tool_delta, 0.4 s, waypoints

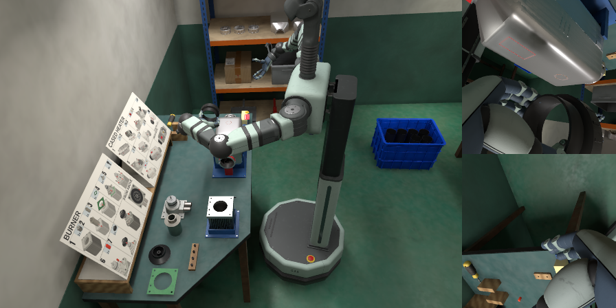R 66 1046 1882, -95 4 -31, 4 100 2, 81, tips 13 -19 99, 17 95 102, 3 99 100, -11 99 97. L -177 971 1311, 11 1 99, -75 -66 9, 68, tips 13 2 105, 18 -78 105, 3 -80 105, -10 -76 102. Base. Camera 2060, -5 68 73, 100 7 0

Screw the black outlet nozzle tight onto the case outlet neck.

R499499500501500500499t500500500i501503497m500501499r500500500 L500500500500500500485t499479501i499512501m501507500r500503500 B429588520
